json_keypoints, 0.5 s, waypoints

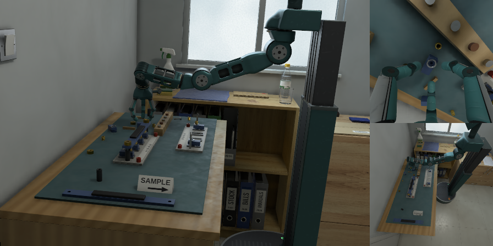R 667 -42 910, -1 0 -100, -16 99 0, 50, tips 0 -33 153, 29 17 153, -29 17 153. Base. Camera 302 1755 1409, 9 -96 -27, -99 -10 5
{"arm": {"points": [667.8, -42.0, 1030.5, 672.7, -76.2, 910.3, 661.4, -7.0, 910.6], "thumb": [0.0, -33.4, 152.7], "index": [28.6, 16.5, 152.6], "middle": [-29.1, 16.8, 152.7]}, "base": [0.0, 0.0, 0.000]}

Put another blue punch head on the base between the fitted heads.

{"arm": {"points": [667.7, -40.5, 999.3, 674.0, -75.6, 879.4, 661.8, -5.9, 879.2], "thumb": [0.0, -33.5, 152.7], "index": [29.5, 17.0, 152.4], "middle": [-29.2, 16.9, 152.7]}, "base": [-0.1, 0.0, 0.000]}
